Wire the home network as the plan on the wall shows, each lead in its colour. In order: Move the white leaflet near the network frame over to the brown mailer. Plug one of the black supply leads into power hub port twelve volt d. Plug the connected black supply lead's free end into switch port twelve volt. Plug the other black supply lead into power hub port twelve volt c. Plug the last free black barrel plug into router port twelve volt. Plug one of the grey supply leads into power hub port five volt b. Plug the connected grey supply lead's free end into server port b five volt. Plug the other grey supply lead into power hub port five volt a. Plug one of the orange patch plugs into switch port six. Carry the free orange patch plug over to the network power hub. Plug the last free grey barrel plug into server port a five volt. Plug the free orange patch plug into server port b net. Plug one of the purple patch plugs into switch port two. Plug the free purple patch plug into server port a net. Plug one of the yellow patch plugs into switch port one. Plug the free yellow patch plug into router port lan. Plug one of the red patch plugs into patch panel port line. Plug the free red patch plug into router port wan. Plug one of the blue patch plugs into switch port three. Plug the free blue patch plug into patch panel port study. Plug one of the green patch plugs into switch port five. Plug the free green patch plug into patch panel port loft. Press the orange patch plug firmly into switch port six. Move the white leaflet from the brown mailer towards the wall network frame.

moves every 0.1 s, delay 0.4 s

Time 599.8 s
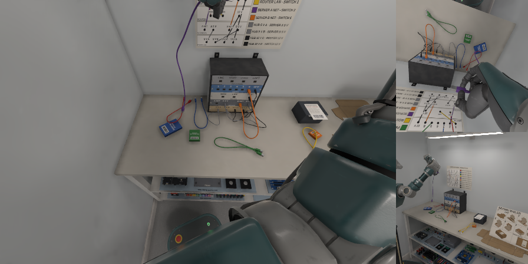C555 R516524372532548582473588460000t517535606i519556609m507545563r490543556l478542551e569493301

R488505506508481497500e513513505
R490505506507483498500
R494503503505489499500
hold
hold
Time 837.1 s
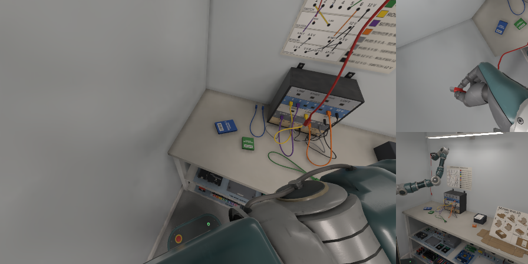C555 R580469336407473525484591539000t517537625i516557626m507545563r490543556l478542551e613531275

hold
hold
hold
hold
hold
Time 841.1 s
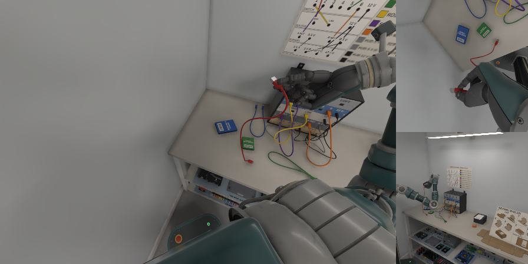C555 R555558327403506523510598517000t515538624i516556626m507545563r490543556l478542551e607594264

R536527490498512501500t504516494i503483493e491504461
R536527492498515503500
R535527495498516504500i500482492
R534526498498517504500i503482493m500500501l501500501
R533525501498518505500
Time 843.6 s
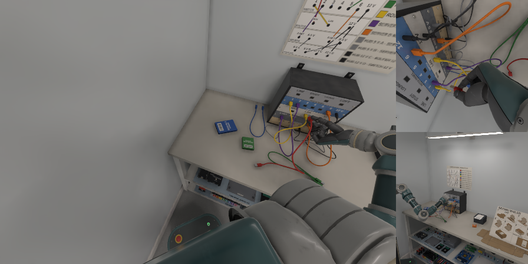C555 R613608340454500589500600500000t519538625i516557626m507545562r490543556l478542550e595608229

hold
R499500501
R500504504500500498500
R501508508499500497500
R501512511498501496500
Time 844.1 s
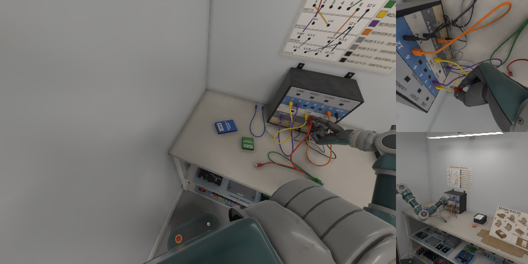C555 R613608340454500589500600500000t519538625i516557626m507545562r490543556l478542551e595608229

R502515514498501495500t498516494i503482493m500500501
R502516514498501494500
R502515514498501494500
R501514514498501494500
R499512514498501494500
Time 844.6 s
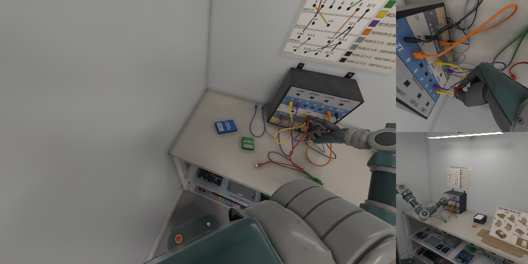C555 R614612344455503589504600498000t519538625i516557626m507545562r490543556l478542551e596608231

R497511513498501495500
R494510512498501496500
R493509512499501496500
R493508512499501496500
R494506510499500497500
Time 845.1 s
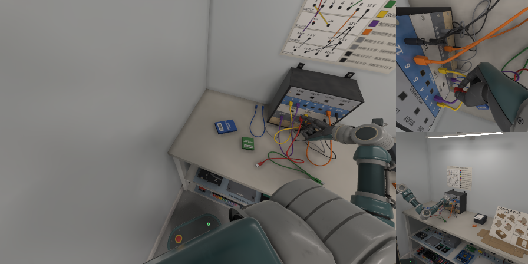C555 R615619351457511589514599495000t517538625i516557626m507545563r490543556l478542551e597608235

R495505508499500497500
hold
hold
hold
hold
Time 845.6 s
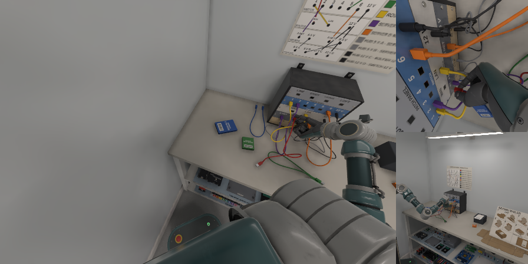C555 R613624357458515590520598493000t517538625i516557626m507545563r490543556l478542551e598608239

hold
R499500504500500502500
R500501507500501504500
R500501510501501505500
R500501509501501504500
R500500507501500503500
R501500506t500520492i504479491
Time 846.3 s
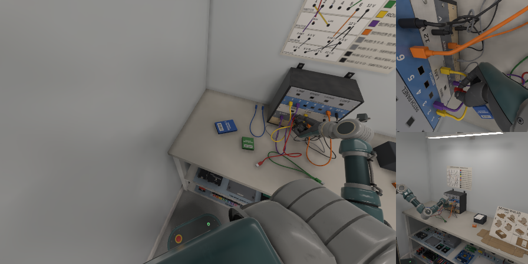C555 R613624359458516590520598492000t517538625i516557626m507545563r490543556l478542551e598608241

R501499506499500501500t501523490i505475489
R500499506498500501500t501526489i505472487
R500499504498500500500t502529487i506469485
Rt503531484i507466482
Rt503533483i507465480
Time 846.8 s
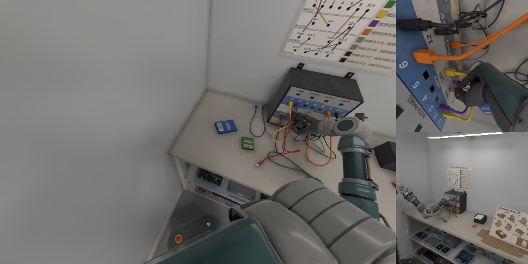C555 R614625362459513590514599493000t517538624i516557626m507545563r490543556l478542551e598609244

hold
Ri507465481
R499498503
R498498501
R497498499
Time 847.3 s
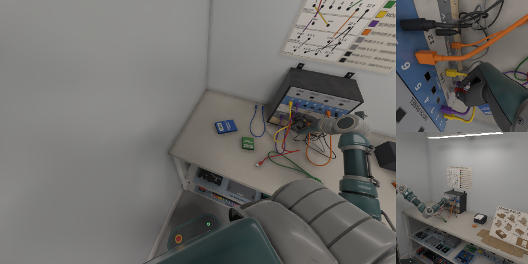C555 R614625363459515590514599490000t515539624i516557626m507545563r490543556l478542551e599608246

R496499496
R496499494
R497500495
hold
Rt503528487i506469484
Rt502521492i504476490m500500499l500500499
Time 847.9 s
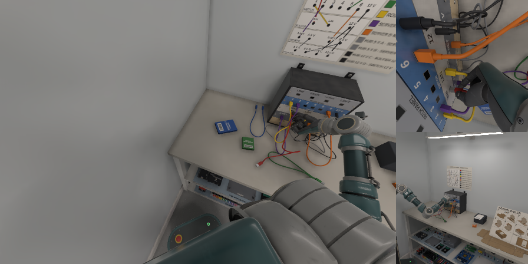C555 R613625362459515590514599490000t515539624i516557626m507545563r490543556l478542551e599608245

R498499500t501516494i503481493
R498499500500501503500
R499500501500502510500
R499500501500502513500l500500501
Rt502518494i504479492
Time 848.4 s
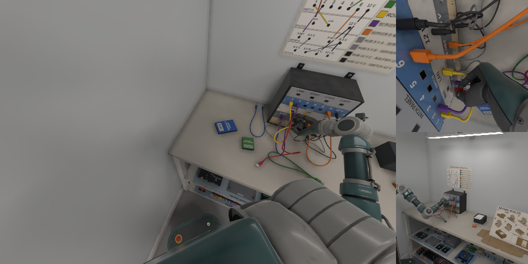C555 R613625360459515590514599490000t515538624i516557626m507545563r490543556l478542551e598608244

R498500500500501503500t502522492i504476490m500500501
Rt503526489i505473487
R499500500500500500500t502520492i502478491
Rt502518494i502481493
hold
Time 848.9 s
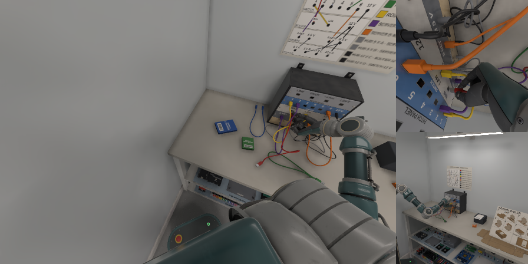C555 R613625361459510591501599490000t515538625i516557626m507545562r490543556l478542551e597609245

R499499500i502480492
hold
hold
hold
hold
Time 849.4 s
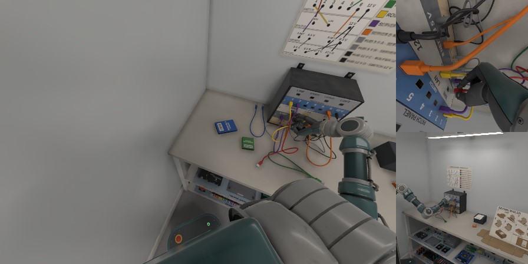C555 R613625361459510591501599490000t514538625i519556627m507545563r490543556l478542551e597609245

hold
hold
R499500500498502507500t504523491i500476489
R499501500496503513500t505527489i501473487
R499501501497502511500t504519493i500480492m500500499
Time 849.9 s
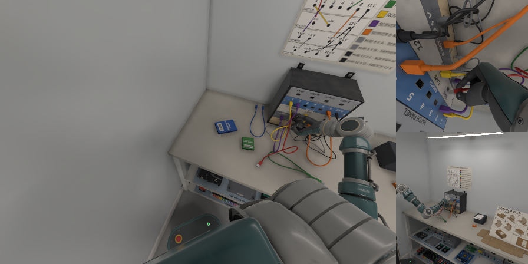C555 R613625361459510591501599490000t513538625i521556627m507545563r490543556l478542551e597609245

R499500500499501504500i503481492
hold
hold
R499500500
hold
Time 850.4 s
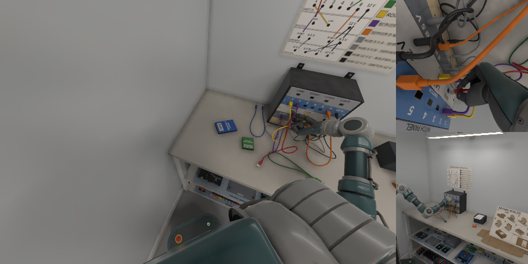C555 R613625361461508592488598486000t512538625i521555627m507545562r490543556l478542551e597609247

hold
hold
hold
R498500501496500506500
R498500502492501512500
R498500503490501515500t505520493i502479492m500500501
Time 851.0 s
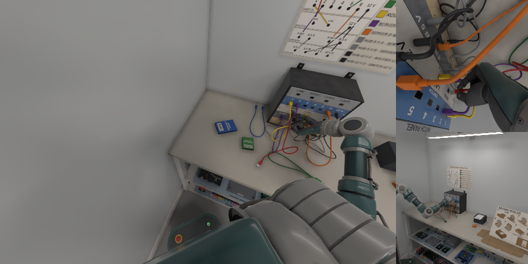C555 R613625361461508592488598486000t511538625i518556626m507545562r490543556l478542551e597609247

R498501502490501514500t506523491i503475489
R498500503494501509500t507527489i504472487
R499500504497501504500t507530487i505469485
R500500505498500502500t508533484i506467482
R501499505498499501500t509536483i507464480
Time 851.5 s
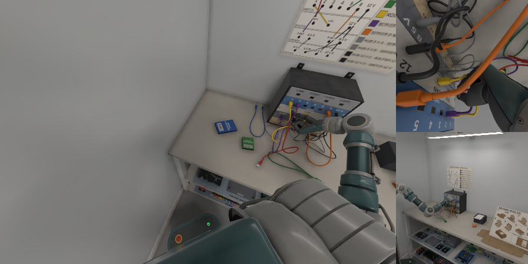C555 R613625361461512591473593476000t511538625i517556627m507545562r490543556l478542551e599607251

hold
R500498502500500500500
R499499501
Rt514527489i505472486m500500499
Rt515512496i501495497
